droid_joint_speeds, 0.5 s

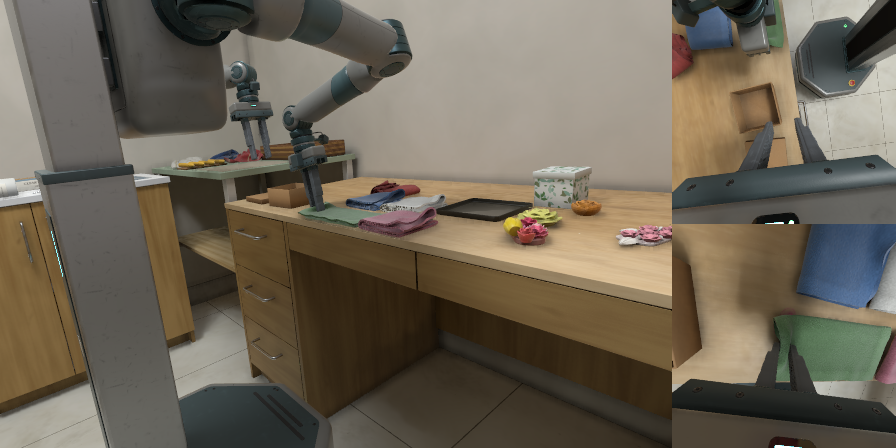R joints 84 -6 -112 95 84 -81 103, 446 97 746, 0 -21 -98, 0 -98 21, 18. L joints 79 77 -83 133 93 -79 -35, 416 338 900, 0 -21 -98, -100 0 0, 40. Torso joints 667. Base. Camera -209 -832 962, 59 77 -23, 78 -62 -9

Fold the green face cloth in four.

[0.00, 0.00, 0.00, 0.00, 0.00, 0.00, -0.01, 0.93, 0.00, 0.00, 0.00, 0.00, 0.00, 0.00, 0.00, 0.69, 0.000, 0.000, 0.000, 0.000]
